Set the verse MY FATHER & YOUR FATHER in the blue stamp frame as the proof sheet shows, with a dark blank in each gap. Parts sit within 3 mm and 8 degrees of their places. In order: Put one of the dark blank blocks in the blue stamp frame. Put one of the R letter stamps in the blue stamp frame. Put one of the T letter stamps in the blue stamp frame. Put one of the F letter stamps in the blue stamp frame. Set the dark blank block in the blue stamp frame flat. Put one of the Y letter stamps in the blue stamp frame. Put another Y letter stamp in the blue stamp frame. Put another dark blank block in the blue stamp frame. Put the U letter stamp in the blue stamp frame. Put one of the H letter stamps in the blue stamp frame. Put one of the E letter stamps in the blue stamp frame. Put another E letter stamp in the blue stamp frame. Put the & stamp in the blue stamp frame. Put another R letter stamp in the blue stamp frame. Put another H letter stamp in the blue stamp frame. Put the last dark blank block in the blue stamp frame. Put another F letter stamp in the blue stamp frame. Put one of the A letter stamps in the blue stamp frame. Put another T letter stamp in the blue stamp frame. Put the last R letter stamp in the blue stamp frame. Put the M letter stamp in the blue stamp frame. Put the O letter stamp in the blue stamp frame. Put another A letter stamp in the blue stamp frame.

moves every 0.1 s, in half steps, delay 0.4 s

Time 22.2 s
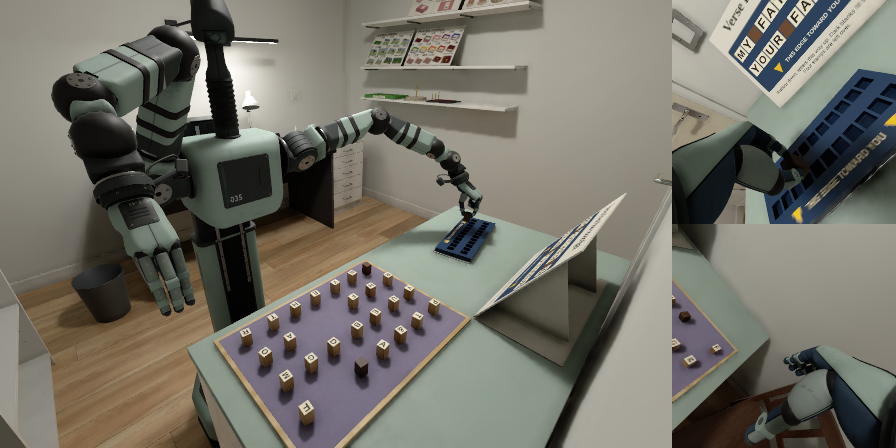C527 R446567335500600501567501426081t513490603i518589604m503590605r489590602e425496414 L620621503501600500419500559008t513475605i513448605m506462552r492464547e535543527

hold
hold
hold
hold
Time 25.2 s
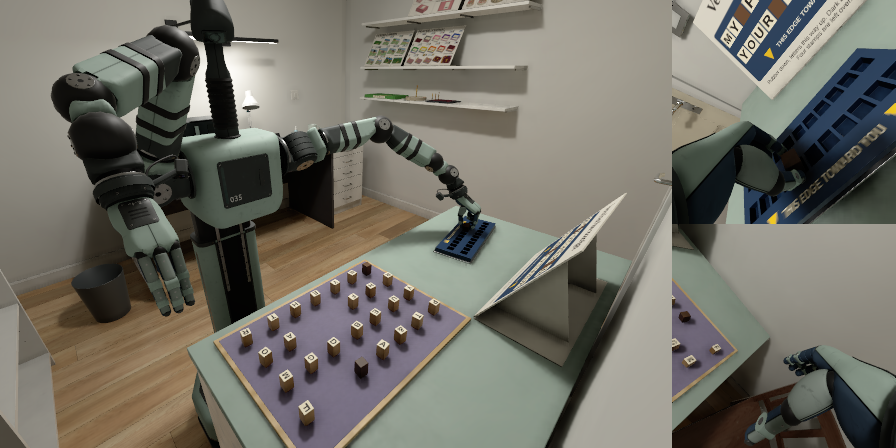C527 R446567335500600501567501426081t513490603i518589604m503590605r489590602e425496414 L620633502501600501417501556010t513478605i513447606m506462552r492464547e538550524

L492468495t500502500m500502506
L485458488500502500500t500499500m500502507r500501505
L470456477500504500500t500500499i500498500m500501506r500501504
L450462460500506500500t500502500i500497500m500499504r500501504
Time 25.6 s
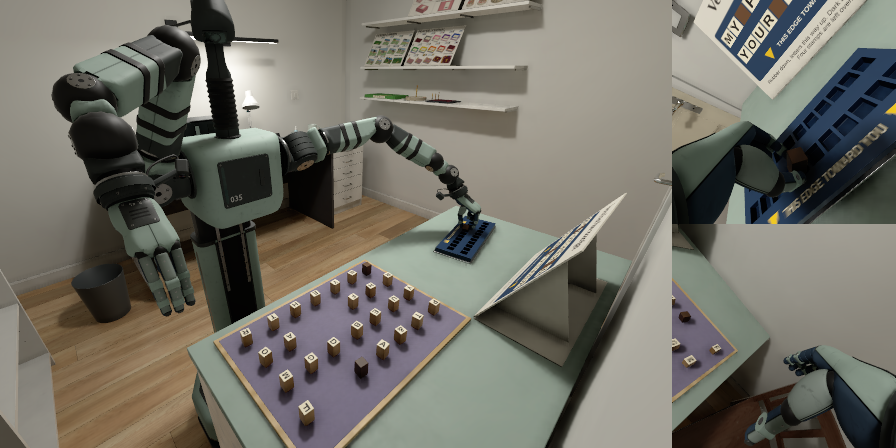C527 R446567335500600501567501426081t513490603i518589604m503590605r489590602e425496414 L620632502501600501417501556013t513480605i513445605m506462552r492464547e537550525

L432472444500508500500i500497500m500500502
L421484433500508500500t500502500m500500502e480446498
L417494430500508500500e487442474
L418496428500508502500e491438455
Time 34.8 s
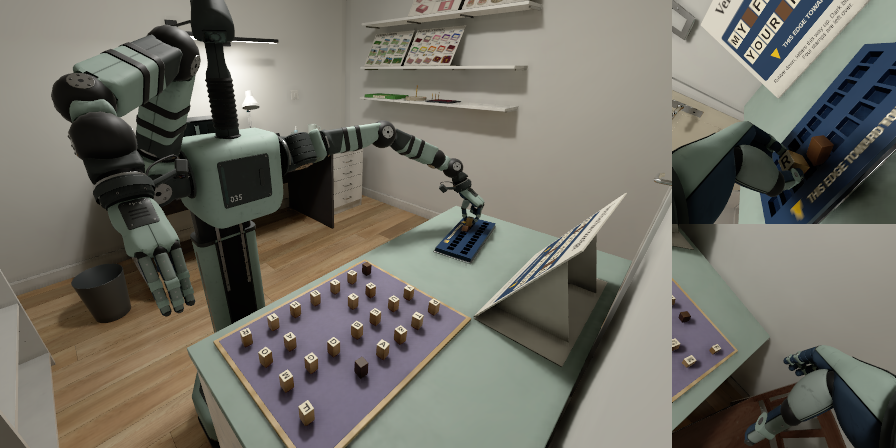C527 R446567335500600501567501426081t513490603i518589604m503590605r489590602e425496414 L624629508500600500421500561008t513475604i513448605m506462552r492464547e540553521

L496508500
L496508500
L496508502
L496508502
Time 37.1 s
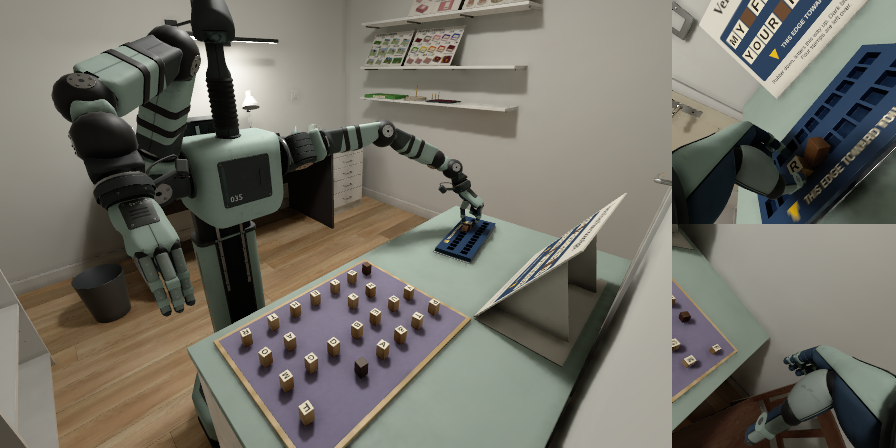C527 R446567335500600501567501426081t513490603i518589604m503590605r489590602e425496414 L624629507500600500421500561015t513480604i513443605m506462553r492465547e539553521

L434496404
L437498402500504500500r500500501
L437498402
L436498404
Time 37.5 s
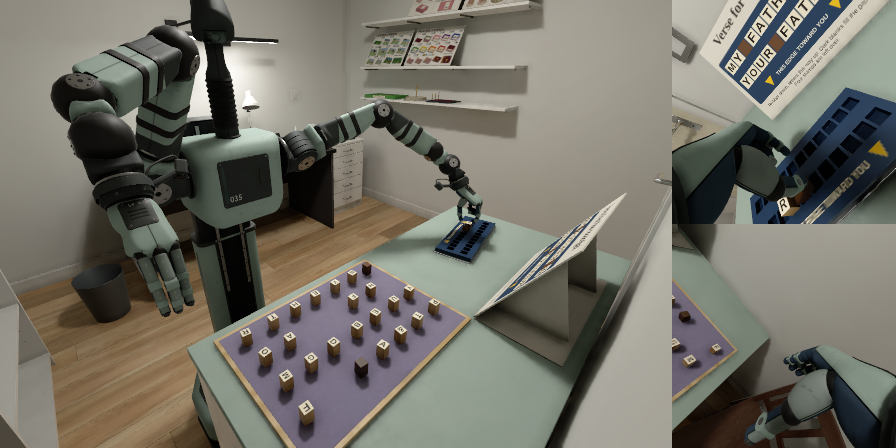C527 R446567335500600501567501426081t513490603i518589604m503590605r489590602e425496414 L614621491500600500421500562020t513483604i513439605m505464561r492466554e536537519

L437496402500502500500
L436496404
L438498406500504500500e498484449
L438498404e498488445
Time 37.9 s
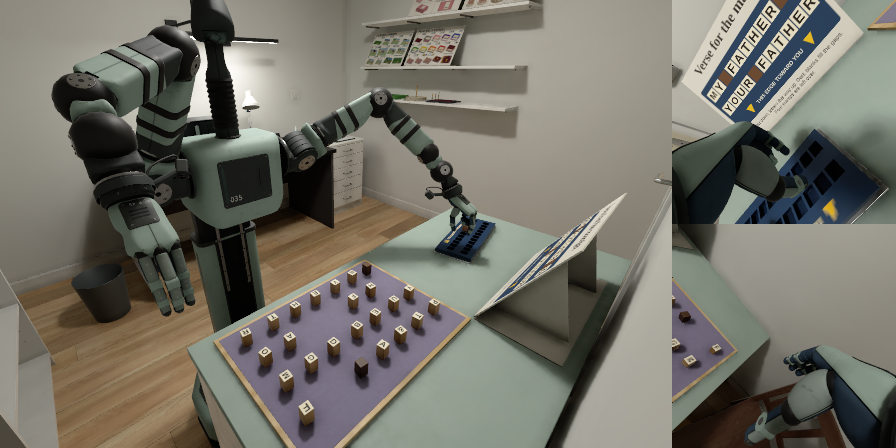C527 R446567335500600501567501426081t513490603i518589604m503590605r489590602e425496414 L601621471500600500422500563020t513484604i513438605m506464562r492466555e534528513

L437498402e495488435
L436496404500502500500e492490429
L437496402e490492426
L437496402500502500500
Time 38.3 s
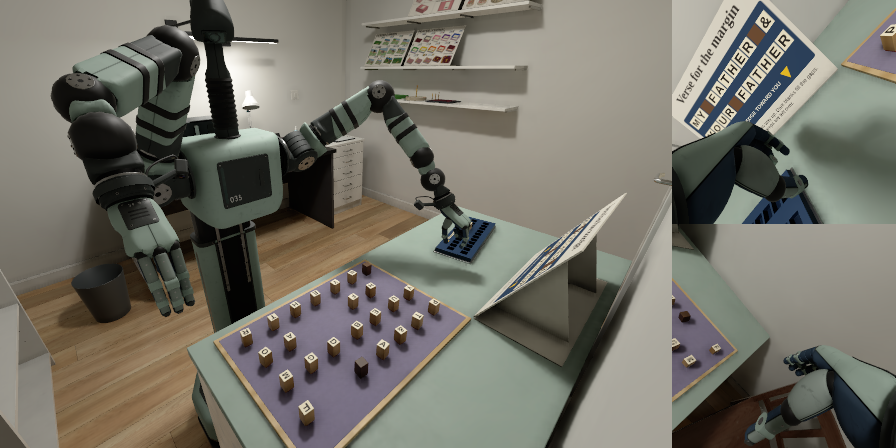C527 R446567335500600501567501426081t513490603i518589604m503590605r489590602e425496414 L588621450500600500424500565020t513484604i513438605m506464562r492466555e533522502

L438498404500504500500
L438498404
L439496403
L438498404500502500500
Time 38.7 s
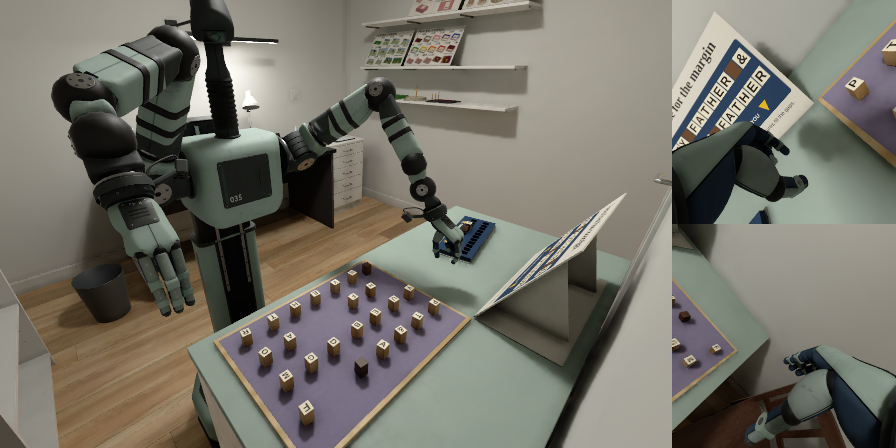C527 R446567335500600501567501426081t513490603i518589604m503590605r489590602e425496414 L575621429500600500424500565020t513484604i513438605m506464562r492466555e531520488

L440498407
L442498411498502500500
L450498424498502498500
L460500441
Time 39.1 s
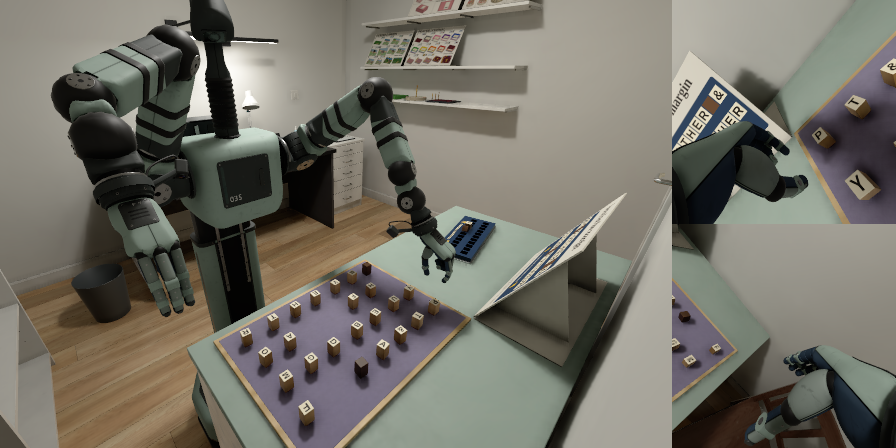C527 R446567335500600501567501426081t513490603i518589604m503590605r489590602e425496414 L562621409500600500425499567020t513484604i513438605m506464562r492466555e526519471

L474500463500502500500
L486500482
L495498493
hold
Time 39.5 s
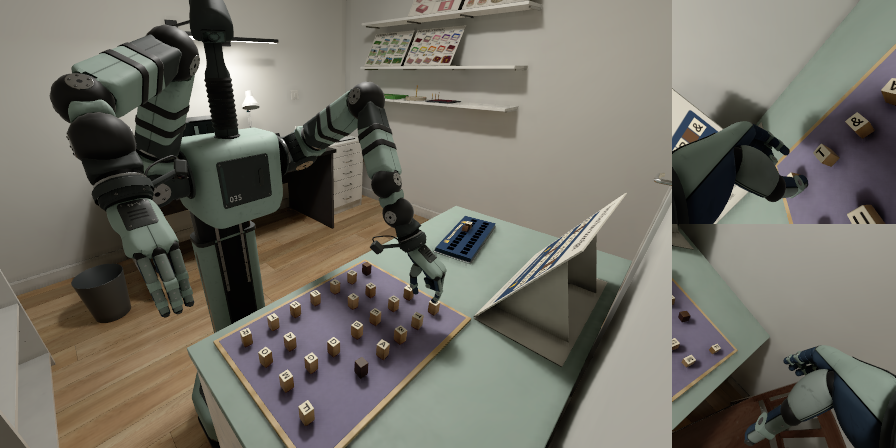C527 R446567335500600501567501426081t513490603i518589604m503590605r489590602e425496414 L552621393500600500426500568020t513484604i513438605m506464562r492466555e519521457

hold
hold
hold
hold
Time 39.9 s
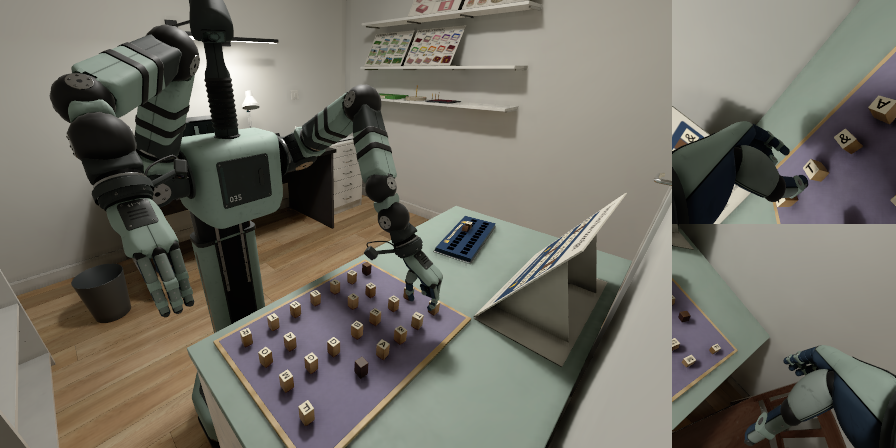C527 R446567335500600501567501426081t513490603i518589604m503590605r489590602e425496415 L548622387500600500427500568020t513484604i513438605m506464562r492466555e517523452

L502500504
hold
L502500504
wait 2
L496514502500498500500
L494528499t500498500i500501500
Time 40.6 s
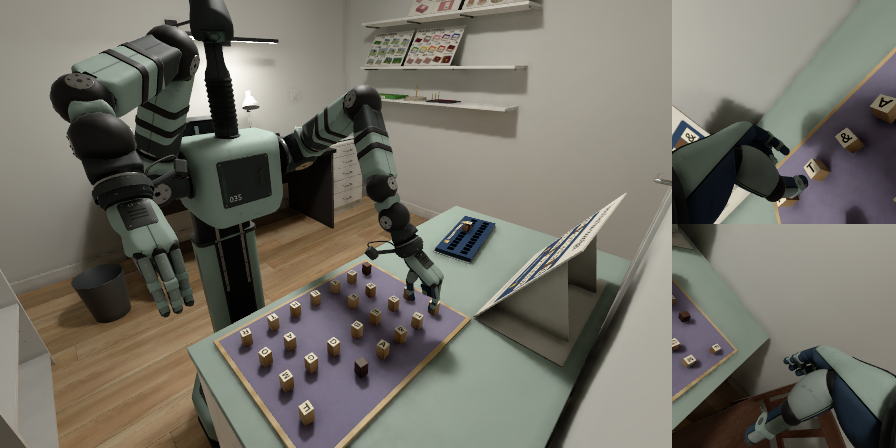C527 R446567335500600501567501426081t513490603i518589604m503590605r489590602e425496414 L549622388500600500427500568020t513484604i513438605m506464562r492466555e517523453

L494540499500498500500t500496500i500503500
L496544500t500492499i501508499m500500498r500500498
L498540502t500498500i500502500m499500500r500499500
L498528502t500497500i500503500r500499500
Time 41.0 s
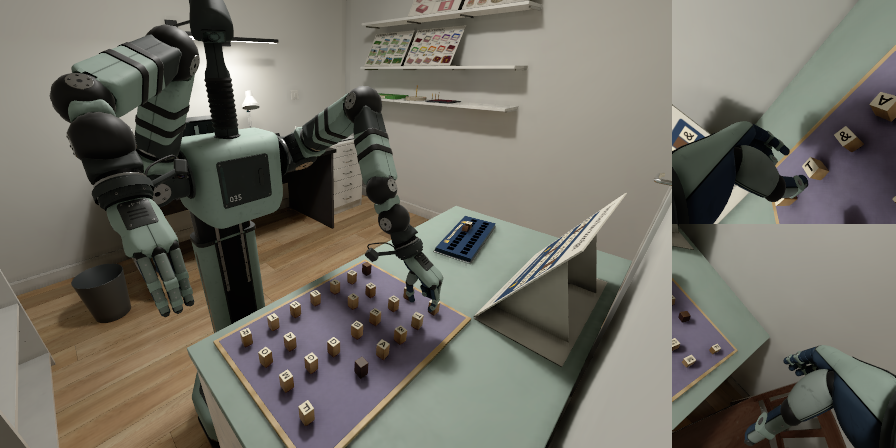C527 R446567335500600501567501426081t513490603i518589604m503590605r489590602e425496414 L548624388500600500426500568020t513484604i513438605m506464562r492466555e517523452

L498516502t500493499i500507499m500500499r500500499
L498506502t500499500i500502500m500500501r500501501
Lt500498500i500503500
L500500502t500497499i500503499m500500501r500500501
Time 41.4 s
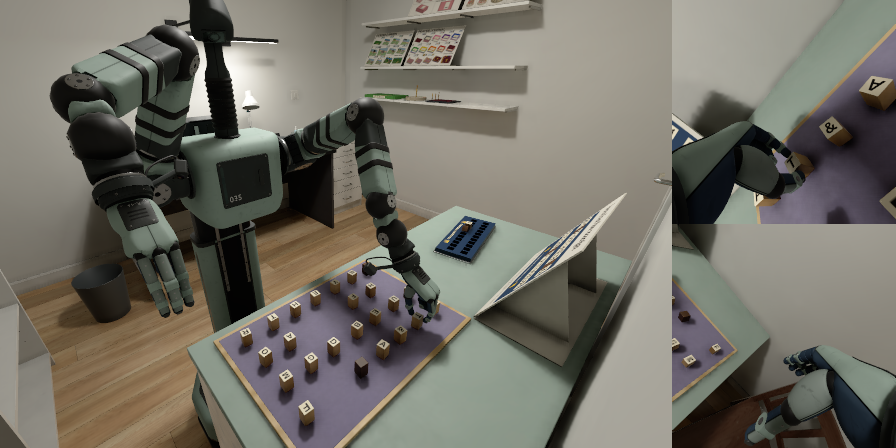C527 R446567335500600501567501426081t513490603i518589604m503590605r489590602e425496414 L548633387500600500426500567013t513478604i513442605m505464561r492466555e518529449

Lt501490497i501510497m500500498r500500498
Lt501485495i502515495m500500497
L498496502r500500497
L498488502t501485496m500500497
L500474504r500500498
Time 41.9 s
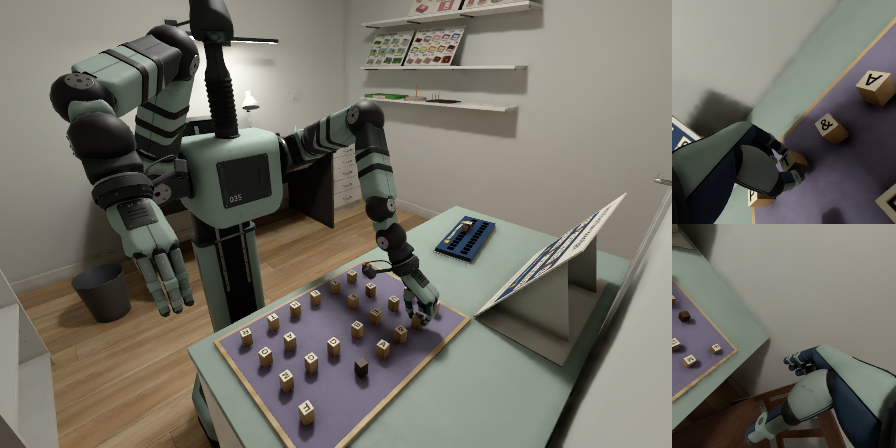C527 R446567335500600501567501426081t513490603i518589604m503590605r489590602e425496414 L548634387500600500426500567008t513476604i513446605m505464562r492467556e519531448

L505456509m500500497r500500498
L512444517r500500498
L528444541500498500500m500500497r500500498
L545456567
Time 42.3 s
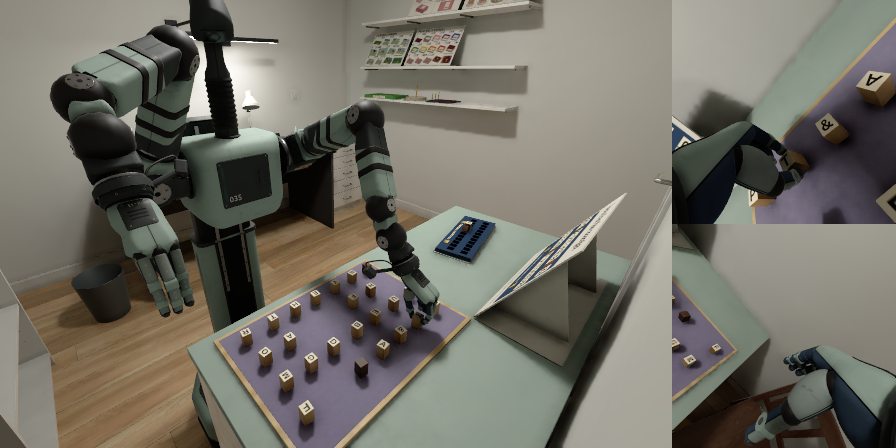C527 R446567335500600501567501426081t513490603i518589604m503590605r489590602e425496414 L548633387500600500426500567006t513474604i513447604m505464559r492466552e518530448

L559472583500498500500m500500498r500499498
L566488590
L568498594500498500500e540500577
L566500594m500499499r500499499
